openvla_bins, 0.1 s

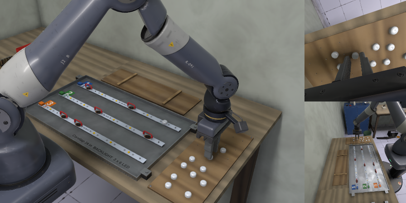R 167 139 907, 0 84 55, -61 44 -66, 24. Base. Camera 640, 1 -84 -55

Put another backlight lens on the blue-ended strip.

127 128 128 128 128 128 55 128 128 128
